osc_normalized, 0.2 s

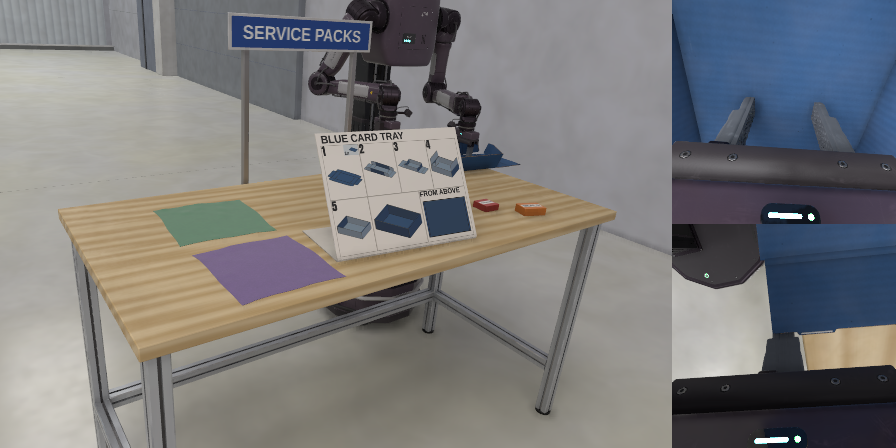R 270 -221 51, 0 0 -100, 99 -10 0, 0. L 384 92 15, 0 1 -100, -100 10 0, 60. Base. Camera 1780 -1538 533, -75 55 -37, 57 82 7

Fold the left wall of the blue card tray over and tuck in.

[0.000, 0.000, 0.000, 0.000, 0.000, 0.000, 1.00, 0.000, 0.000, 0.000, 0.000, 0.000, 0.000, -0.09, 0.000, 0.000, 0.000]
